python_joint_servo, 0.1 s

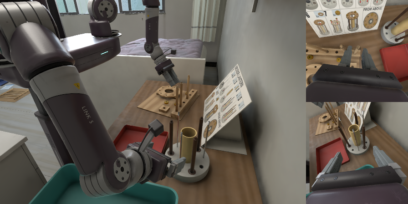R joints 13 57 57 31 -118 -67 -142, 508 -108 225, 5 82 -57, 100 -7 -1, 94. L joints 60 21 79 83 117 42 -4, 318 368 209, 64 -8 -77, -11 -99 1, 32. Torso joints 905. Base. Camera 666 -402 598, -46 72 -52, 86 51 -4
right.servo_j([0.233, 1.002, 0.992, 0.544, -2.064, -1.169, -2.479])
right.gripper.move(0.094)
left.servo_j([1.044, 0.370, 1.387, 1.445, 2.045, 0.726, -0.076])
left.gripper.move(0.032)
torso.move(0.905)
base.move(0.000, 0.000, 0.000)

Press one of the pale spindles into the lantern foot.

right.servo_j([0.233, 1.001, 0.993, 0.545, -2.064, -1.169, -2.480])
left.servo_j([1.042, 0.365, 1.392, 1.446, 2.054, 0.725, -0.082])
